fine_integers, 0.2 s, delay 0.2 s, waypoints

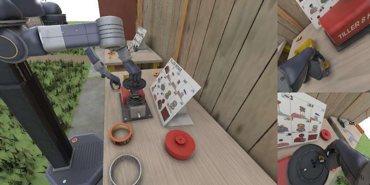R 505 -24 227, 1 0 -100, 55 -84 0, 1, tips 15 35 123, 16 59 124, 6 44 69, -10 41 61, -21 40 56. L 384 270 18, 1 0 -100, -100 0 -1, 21, tips 15 -22 124, 15 -72 125, 7 -44 74, -10 -40 66, -21 -39 59. Base. Camera 380 -688 606, 18 81 -56, 98 -21 1
50486,-2378,22654,30090,8935,77,55,1533,3550,12263,1591,5854,12408,647,4355,6889,-978,4117,6135,-2138,4014,5556,38406,27019,1827,-22238,22142,-68,2129,1486,-2179,12410,1531,-7226,12535,670,-4392,7371,-1003,-4006,6581,-2101,-3862,5941,0,0,0

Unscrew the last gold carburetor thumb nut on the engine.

50361,-2354,22217,29413,11161,-6,0,1535,3742,12217,1606,5516,12325,649,4358,6518,-975,4258,5733,-2059,4114,5264,38420,27018,2455,-22323,22148,49,2073,1498,-2168,12412,1569,-7210,12534,669,-4397,7387,-1006,-4003,6551,-2066,-3869,5956,-43,-3,-1
